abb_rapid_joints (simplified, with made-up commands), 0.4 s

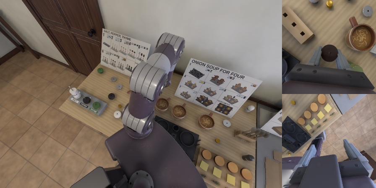R joints 38 -12 15 132 -1 44 -38, 240 -332 1173, 0 -1 -100, 0 -100 1, 94. L joints 26 24 53 97 -49 28 -10, 243 364 930, -35 22 -91, 53 85 0, 46. Torso joints 831. Base. Head 55 60. Camera -20 55 1690, 29 41 -87, 82 -57 0
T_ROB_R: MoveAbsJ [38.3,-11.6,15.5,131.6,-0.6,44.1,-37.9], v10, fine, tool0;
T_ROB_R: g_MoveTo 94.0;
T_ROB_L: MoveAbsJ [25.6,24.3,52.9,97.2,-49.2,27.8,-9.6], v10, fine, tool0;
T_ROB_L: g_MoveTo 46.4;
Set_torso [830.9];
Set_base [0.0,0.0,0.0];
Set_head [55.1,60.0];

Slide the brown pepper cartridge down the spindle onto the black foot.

T_ROB_R: MoveAbsJ [38.2,-11.6,15.5,131.6,-0.6,44.1,-37.8], v10, fine, tool0;
T_ROB_L: MoveAbsJ [33.4,11.6,44.9,110.7,-44.2,32.5,-22.0], v300, fine, tool0;
T_ROB_L: g_MoveTo 33.2;
Set_base [0.1,-0.1,0.0];
Set_head [54.9,59.9];
